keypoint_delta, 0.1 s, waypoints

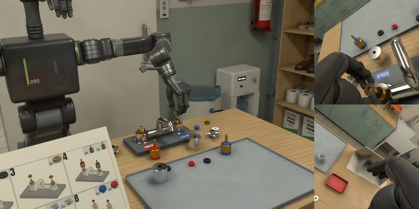R -282 62 1002, 0 100 0, 47 0 -88, 96, tips 15 -12 123, 21 106 124, 4 106 125, -13 107 122, -28 104 102. L 59 448 1148, 0 100 0, -67 0 74, 16, tips 15 -29 124, 24 -62 126, 6 -60 125, -10 -42 57, -22 -42 51. Camera 1402, -1 34 94, 100 4 0

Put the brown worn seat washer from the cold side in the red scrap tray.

R500500500501500500499500499 L490480490509500489490500511t501490498i499506498m500504498r500500500l500500500
